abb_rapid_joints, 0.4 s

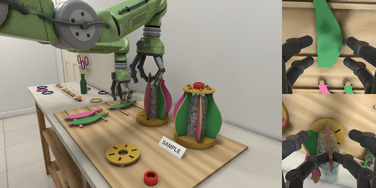R joints -2 -5 74 44 120 153 12, 527 -168 939, -2 7 -100, -29 95 8, 59, tips 18 -38 147, 18 37 147, -18 10 143, -18 -6 141. L joints -15 23 46 18 33 -105 128, 600 60 804, -1 0 -100, -17 -98 0, 49, tips 18 33 146, 18 -32 146, -18 -32 147, -18 32 146. Torso joints 708. Base. Camera 35 -583 1066, 71 65 -27, 67 -74 1
T_ROB_R: MoveAbsJ [-1.5,-5.0,74.3,44.5,120.5,152.7,12.3], vmax, fine, tool0;
T_ROB_R: g_MoveTo 59.2;
T_ROB_R: Set_thumb [18.4,-38.0,146.8];
T_ROB_R: Set_index [18.4,37.2,146.7];
T_ROB_R: Set_middle [-18.4,9.6,143.2];
T_ROB_R: Set_ring [-18.4,-5.9,141.2];
T_ROB_L: MoveAbsJ [-14.9,22.7,45.6,18.4,33.1,-105.1,128.0], vmax, fine, tool0;
T_ROB_L: g_MoveTo 48.5;
T_ROB_L: Set_thumb [18.0,32.5,146.2];
T_ROB_L: Set_index [18.4,-32.0,146.5];
T_ROB_L: Set_middle [-18.4,-32.4,146.5];
T_ROB_L: Set_ring [-18.4,32.4,146.3];
Set_torso [707.7];
Set_base [0.0,0.0,0.0];

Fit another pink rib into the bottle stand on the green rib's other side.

T_ROB_R: MoveAbsJ [-1.5,-5.0,71.9,46.4,121.9,151.1,13.6], vmax, fine, tool0;
T_ROB_R: Set_thumb [18.4,-38.1,146.8];
T_ROB_R: Set_index [18.4,37.5,146.7];
T_ROB_R: Set_middle [-18.4,-5.3,135.4];
T_ROB_R: Set_ring [-18.4,8.1,133.8];
T_ROB_L: MoveAbsJ [-15.0,23.9,41.1,18.7,30.8,-100.4,125.4], vmax, fine, tool0;
T_ROB_L: g_MoveTo 48.8;
T_ROB_L: Set_thumb [18.5,32.2,146.2];
T_ROB_L: Set_index [18.4,-31.7,146.5];
T_ROB_L: Set_middle [-18.4,-32.1,146.6];
T_ROB_L: Set_ring [-18.4,32.1,146.3];
Set_torso [705.0];
Set_base [-0.1,0.1,0.0];
